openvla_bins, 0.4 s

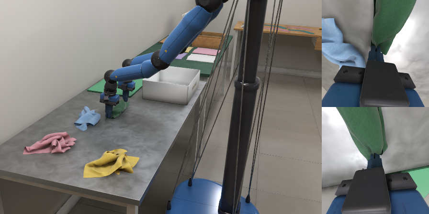R -220 -45 2142, -13 91 40, -95 -23 21, 2. L -289 43 1921, -12 91 40, 95 23 -22, 3. Base. Camera 1612, 4 -92 -38

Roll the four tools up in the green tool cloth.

128 129 128 130 127 127 52 128 129 129 128 126 127 52 128 128 128
